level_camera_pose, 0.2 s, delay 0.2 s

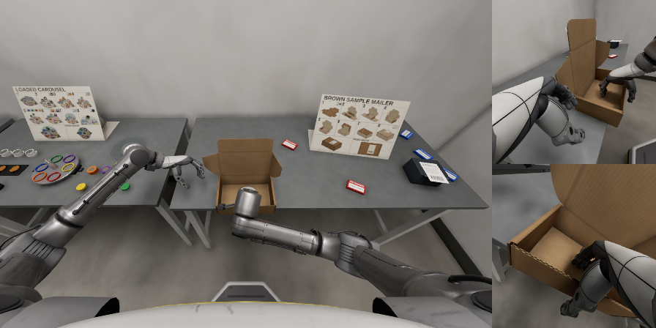R -4 699 345, 0 100 -9, 6 9 99, 83, tips 11 2 134, 25 100 135, 6 100 135, -11 101 131. L -211 594 410, 38 88 -30, -68 4 -74, 51, tips 13 -18 134, 25 -84 135, 6 -85 135, -11 -85 131. Base. Head 0 50. Camera 722, 0 77 64, 100 0 0
R499675336500600491506509599083t500500500i500500500m500500500r500500500 L447649353538588470432504426051t500500500i500500500m500500500r500500500 B500500500 E500500

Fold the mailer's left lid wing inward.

R500678336499599486506514599087m499509502 L445648362566572478465504407051t500501500m500501500
